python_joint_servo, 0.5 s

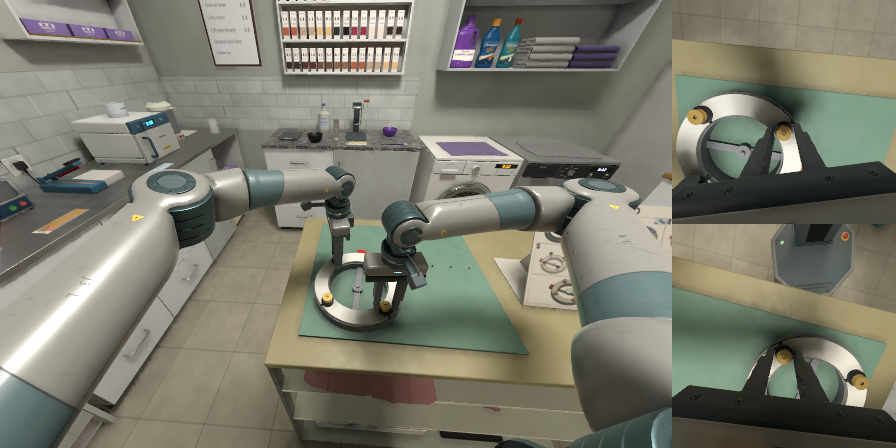R joints 90 53 -95 135 -93 86 -84, 434 -234 905, 0 0 -100, 23 97 0, 37. L joints 96 -9 -105 63 -78 78 -25, 636 -159 904, 0 0 -100, 100 -9 0, 37. Torso joints 676. Base. Camera 140 -25 1415, 78 -20 -60, -26 -97 0
right.servo_j([1.579, 0.923, -1.664, 2.365, -1.632, 1.506, -1.465])
right.gripper.move(0.037)
left.servo_j([1.677, -0.154, -1.836, 1.106, -1.354, 1.369, -0.435])
left.gripper.move(0.037)
torso.move(0.676)
base.move(0.000, 0.000, 0.000)

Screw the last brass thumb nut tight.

left.servo_j([1.679, -0.153, -1.841, 1.101, -1.342, 1.367, -0.180])
left.gripper.move(0.000)
